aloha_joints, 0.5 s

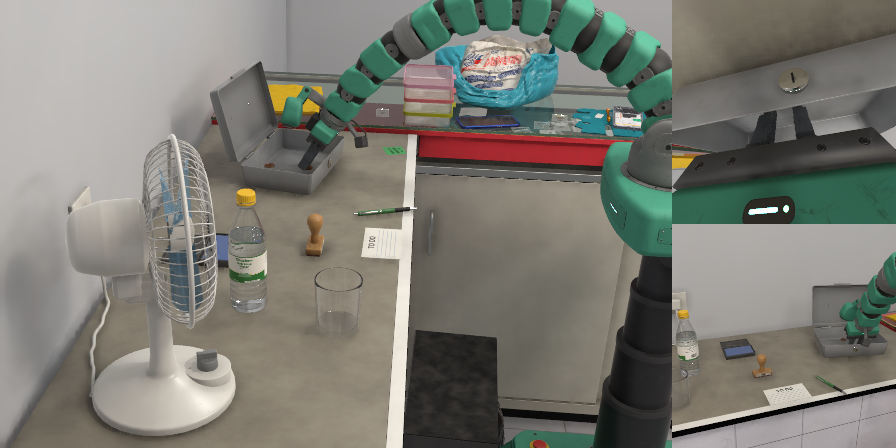R joints 22 21 -7 16 11 8 -4, 796 -181 21, 49 -10 -86, 21 98 0, 23. Torso joints 396. Camera 554 1783 841, 8 -89 -44, -100 -9 2
[0.389, 0.368, -0.127, 0.275, 0.194, 0.134, -0.078, 0.21, 0.396]

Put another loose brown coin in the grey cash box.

[0.392, 0.366, -0.132, 0.274, 0.185, 0.136, -0.055, 0.35, 0.396]
